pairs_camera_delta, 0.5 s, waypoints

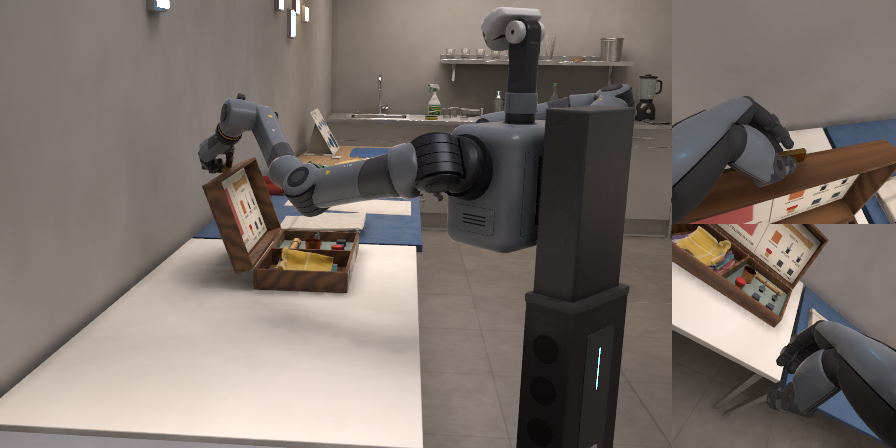R 327 -80 2235, -3 98 21, -98 -7 19, 35, tips 17 21 124, 26 73 125, 6 72 125, -13 40 67. L -298 -158 2059, 22 52 83, 97 -20 -14, 9, tips 17 -35 123, 25 -61 124, 6 -60 124, -13 -40 64. Base. Camera 1415, 1 -98 -21

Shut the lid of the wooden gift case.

R: position x=-1 y=+0 z=+1 thumb thumb_x=+0 thumb_y=+0 thumb_z=+0 index index_x=+0 index_y=-1 index_z=+0 middle middle_x=+0 middle_y=-1 middle_z=+0 ring ring_x=+0 ring_y=+0 ring_z=+0 | L: position x=-1 y=+0 z=+1 rotation rx=-0.1 ry=+0.0 rz=-0.1 grip=+7 thumb thumb_x=-1 thumb_y=+5 thumb_z=+1 index index_x=+0 index_y=-2 index_z=+0 middle middle_x=+0 middle_y=-3 middle_z=+1 ring ring_x=+0 ring_y=+0 ring_z=+3 | base forward=+0 left=+0 turn_left=+0.0
